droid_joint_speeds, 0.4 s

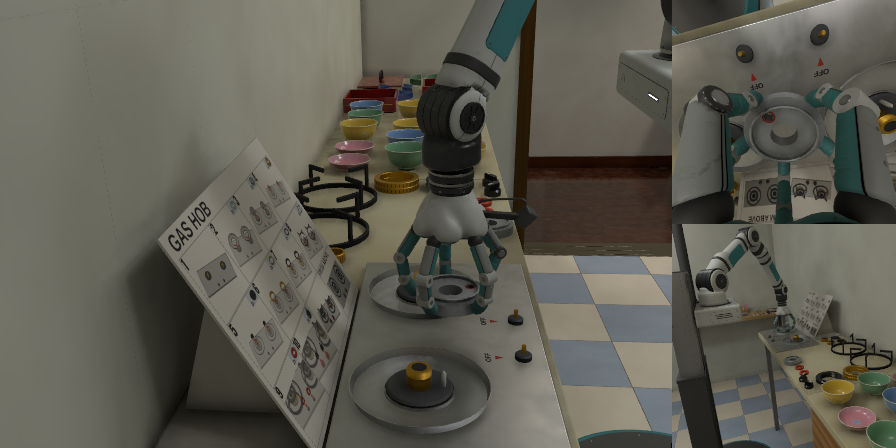R joints -41 50 96 0 35 18, 477 362 77, -1 -1 -100, 92 40 -1, 88, tips 0 -52 146, 50 -16 146, 31 42 146, -31 42 146, -49 -16 146. Torso joints 840. Base. Camera 505 1265 521, 13 -93 -35, -99 -13 -4

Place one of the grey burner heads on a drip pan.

[-0.20, 0.42, -0.87, -0.01, 0.44, 0.80, 0.53, 0.000, 0.000, 0.000, 0.000, -0.003, 0.002, 0.003, -0.001, 0.001, -0.002, 0.001, 0.001, 0.000, 0.000, 0.000, 0.000, 0.000, 0.000, 0.000]
